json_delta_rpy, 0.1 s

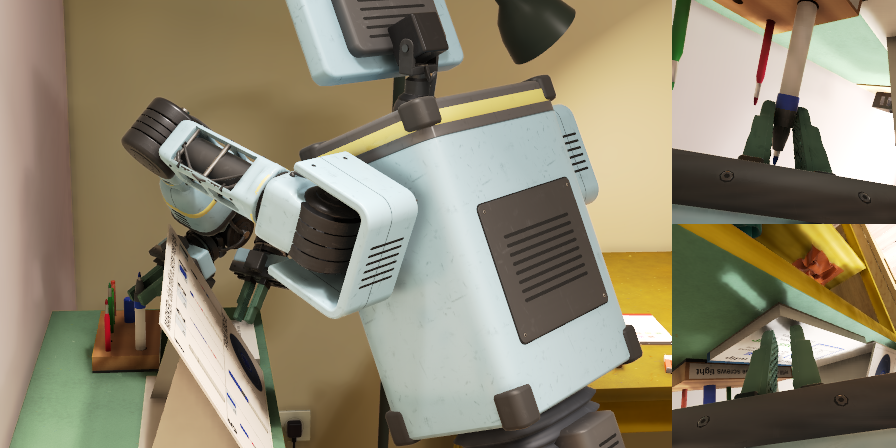R 478 7 27, -15 64 -76, -97 -24 -1, 13. L 486 240 126, 4 91 -41, -100 4 1, 18. Base. Camera -867 1301 762, 63 -72 -29, -75 -66 3

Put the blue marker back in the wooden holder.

{"left": {"position": {"x": -0.2, "y": 0.4, "z": -3.5}, "grip": 0.00}}
